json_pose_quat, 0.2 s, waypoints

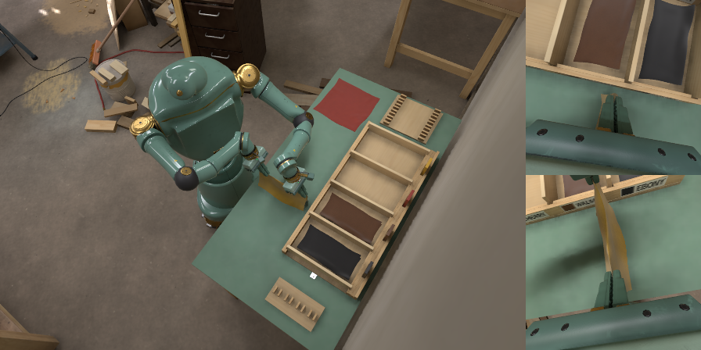R 403 117 921, 45 20 -87, 41 -91 0, 2. L 582 201 920, 38 18 -91, 42 -91 0, 2. Base. Camera 1124 -169 2396, -43 16 -89, 51 85 -9
{"right": {"position": [0.403, 0.117, 0.921], "rotation": [0.054, -0.946, -0.205, -0.247], "gripper": 0.002}, "left": {"position": [0.582, 0.201, 0.920], "rotation": [0.046, -0.954, -0.207, -0.211], "gripper": 0.002}, "base": [0.000, 0.000, 0.000]}

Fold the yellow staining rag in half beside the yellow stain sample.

{"right": {"position": [0.403, 0.118, 0.955], "rotation": [0.055, -0.946, -0.203, -0.244], "gripper": 0.001}, "left": {"position": [0.583, 0.201, 0.954], "rotation": [0.046, -0.953, -0.211, -0.212], "gripper": 0.000}}
